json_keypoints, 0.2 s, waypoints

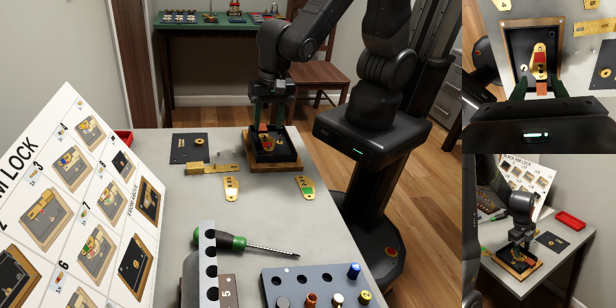R 425 -83 76, 0 0 -100, 88 -48 0, 48. Base. Camera 942 434 489, -50 -65 -58, -81 59 3
{"arm": {"points": [425.0, -83.2, 196.3, 394.8, -66.5, 76.4, 455.0, -99.1, 76.3]}, "base": [0.0, 0.0, 0.000]}

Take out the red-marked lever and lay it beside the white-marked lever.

{"arm": {"points": [424.3, -83.2, 190.0, 393.8, -67.0, 70.1, 454.4, -99.9, 70.0]}, "base": [0.0, -0.1, 0.000]}
